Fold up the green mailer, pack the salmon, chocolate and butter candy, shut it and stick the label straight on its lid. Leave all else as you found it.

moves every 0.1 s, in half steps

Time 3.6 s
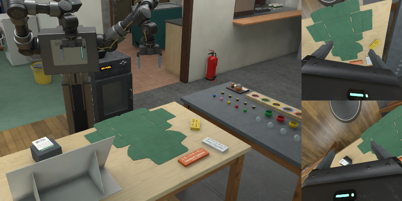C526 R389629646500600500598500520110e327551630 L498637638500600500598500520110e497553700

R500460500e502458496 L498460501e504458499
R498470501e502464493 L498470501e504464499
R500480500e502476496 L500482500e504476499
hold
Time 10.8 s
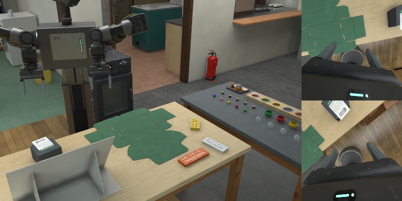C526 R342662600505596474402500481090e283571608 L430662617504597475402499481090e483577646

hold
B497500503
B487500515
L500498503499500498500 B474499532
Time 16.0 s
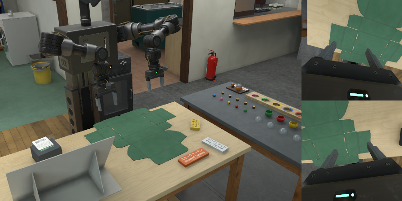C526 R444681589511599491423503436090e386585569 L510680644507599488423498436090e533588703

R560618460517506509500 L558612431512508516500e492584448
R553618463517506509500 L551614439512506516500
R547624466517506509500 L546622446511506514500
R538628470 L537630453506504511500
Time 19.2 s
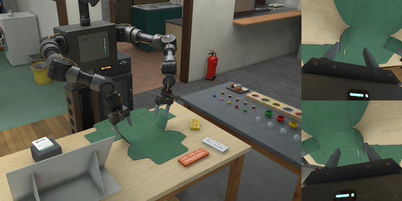C526 R465708585525595518424531443066e393616568 L514709622476595481424470442066e530618692

R547508537503500498500 L454508465e482500471
R545520534502500499483 L458520467500500503483e479506471
R539532530505500496500 L462532471498500507500e484520480
R537538527508500494488 L465538472495500509487e487534487
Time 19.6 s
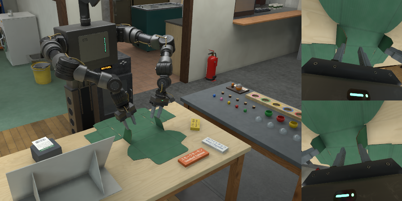C526 R473710591525595519424532443033e400616571 L506710616475595481424468443034e526617686

R529548520510500490500 L471548477493500513500e492550499
R532540521512500483495 L473540476487500516495e498548504
R522538518514500482500 L478538485487500516500
R515538516512500483500 L481538489487500516500
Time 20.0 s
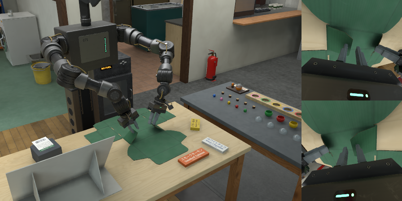C526 R479718595534590526428543446025e400625572 L501718612466590474428457446026e525626686

R512536511509500485500 L485536491488500514500
R511532507507500489500 L491532492492500512500
R507520502505500493500 L496520495
R503504500502500499503 L499504498498500501503
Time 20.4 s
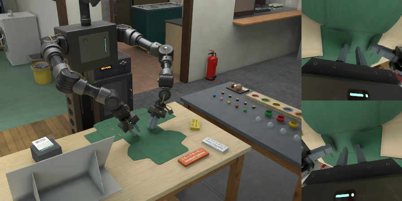C526 R480723596540587530431550448025e398632573 L499723610460587470431450448026e524633687

R492480496495500507500 L505480506504500492500
R484458490487500516511 L514458512512500483511
R474446483481500525500 L526446520519498475500
R464448475478500530509e533420510 L534448527523500471509
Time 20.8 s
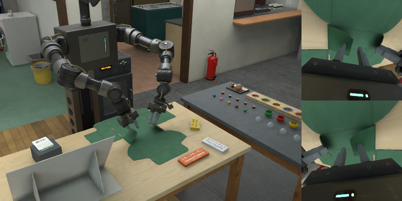C526 R477716594530593522426537444043e400625572 L502716613470593477426463444043e525626686

R457460468475500533500 L542460533525500467500
R454474465475500533507 L546474535525500467507
R457482468480500529500 L542482530522500473500
R462482474485500522503 L534482530517500479503
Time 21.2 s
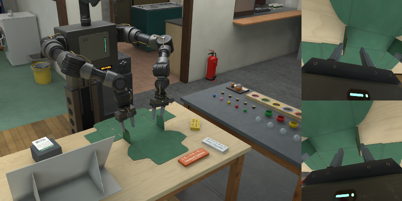C526 R469710588511599508421513440055e407613575 L511711619489599492421486440056e522616681

R454468490490500513500 L522468541510500487500
R438458506495500507512 L513456561505500493512
R417464512 L510464584
R402484514500500503511 L511484598502500499511
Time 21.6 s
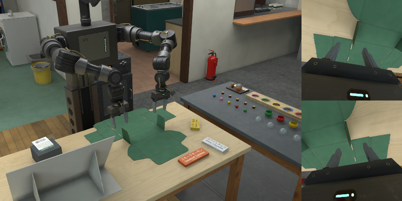C526 R456704588507600504420508440074e401607572 L514704632494600495421492440074e527610688

R396506511 L517506602
R398520507500500503512 L520518599502500499512e543498580
R403534503e432516472 L523534594
R407546502e440524479 L525546590
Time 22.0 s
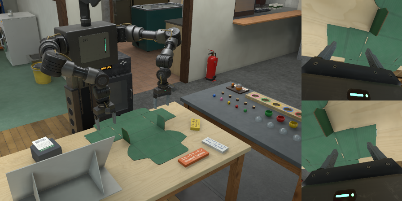C526 R437708589506600504420507440090e386608565 L518708650495600495421493440090e536609703

R408560496500500503500 L530560586502500499500
R415570493 L531570580
R437574491 L524576560502500499500
R462570494498500501500 L516572536502500499500
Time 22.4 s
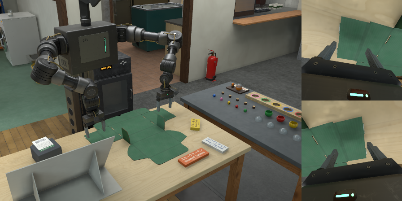C526 R422721588505600504420506440090e375616562 L523721664495600496420494440090e540617715

R482556496 L508556517
R494536499 L504538505
R500520500 L500520500
R498514501 L500514500
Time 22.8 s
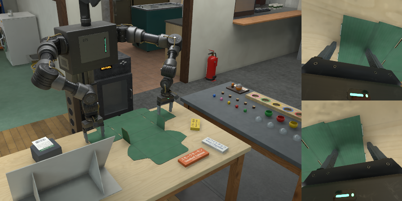C526 R421728588504600503420505440090e375622562 L523728665496600497420495440090e540623715

hold
R500506500
hold
hold
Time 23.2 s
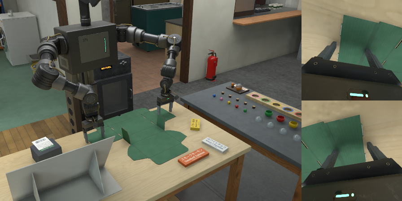C526 R421728588504600502420504440090e376622562 L523729665496600497420495440090e540623715

R507502502 L493504495
R513500507 L487502490
R519500511 L483502485
R517500509 L483502485
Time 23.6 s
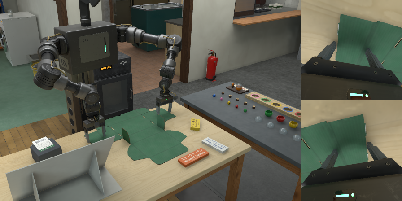C526 R423728589503600503420504440090e378622563 L522729664497600498421496439091e539623713

R511500507 L487502490
R508500504 L489500493
R508494504 L489494493
R509486505 L491486492
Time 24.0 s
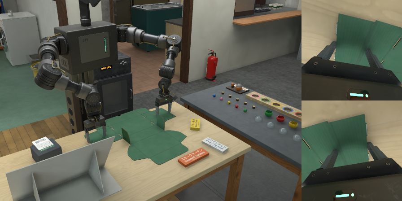C526 R423728589503600502420503440091e379622563 L521728664497600498420496439092e539623712

R511472507507498489500e479482493 L491474492493500511500
R513464510512500483500e460476488 L488464492490500516500
R514456512517500479500e442476485 L486456488483500521500
R517454515517500476500 L480454485482502522500
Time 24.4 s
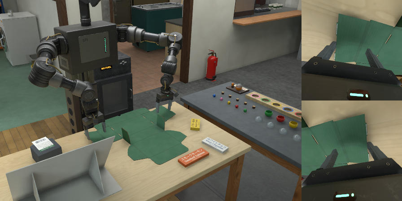C526 R424722590511599508421513440092e373618561 L521722663489599492421487440093e541620718

R524452517517500476500 L477454480482502522500
R530454522517500479500 L471456477483502521500
R538460529 L464460470488500517500
R545468534 L454470465
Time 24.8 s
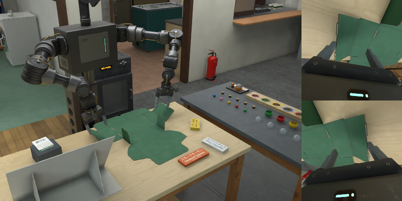C526 R427713592519597514422523442092e365615560 L517713661481597485423476441093e543617724

R554480539503498498500 L446482458498502504500e492492461
R560492544500498500500 L441496455502502499500e486496440
R562506546498498501500 L440508453503502498500e481502431
R559518542501500502500 L441520455501502502500
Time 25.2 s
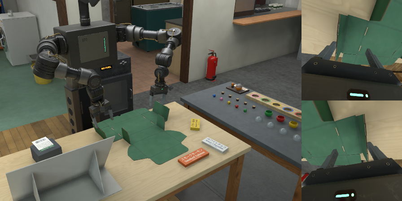C526 R435707599514599509421516440090e379610563 L509708654488599490422484440091e540612713

R554528539504500499500 L448530460
R546534532 L458536467498502507500
R515534509503500500500 L491534492501500502500
R479530483498500507500 L522530515505500496500
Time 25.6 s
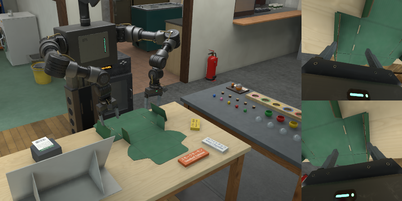C526 R441708603511599508421513441088e390611567 L503708650490599492421488440089e536613703

R452532462493500511500 L549532535508500491500
R446536458493500511500e473510488 L555536541508500491500
R448540460e459510484 L555540541
R451534470e443514479 L545536541
